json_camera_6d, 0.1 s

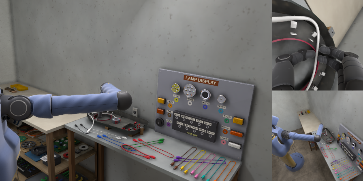R -325 202 2136, -27 62 74, -6 -78 63, 8, tips 0 -18 161, 15 15 161, -15 10 161. Base. Camera 832, 4 -96 -28
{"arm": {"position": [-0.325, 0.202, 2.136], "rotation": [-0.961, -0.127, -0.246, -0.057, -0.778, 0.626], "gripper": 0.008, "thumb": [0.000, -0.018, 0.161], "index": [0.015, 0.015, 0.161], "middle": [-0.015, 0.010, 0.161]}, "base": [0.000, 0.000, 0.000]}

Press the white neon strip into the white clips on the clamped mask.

{"arm": {"position": [-0.322, 0.199, 2.132], "rotation": [-0.961, -0.131, -0.245, -0.054, -0.777, 0.628], "gripper": 0.000, "thumb": [0.000, -0.013, 0.157], "index": [0.015, 0.010, 0.159], "middle": [-0.015, 0.007, 0.159]}, "base": [0.000, 0.000, 0.000]}
